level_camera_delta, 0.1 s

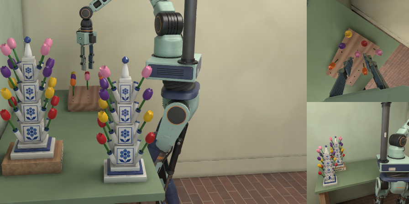R -343 466 2172, 0 100 0, 57 0 82, 42. Base. Camera 643, 1 29 96, 100 -3 0

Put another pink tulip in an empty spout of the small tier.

R499512499 B500500500
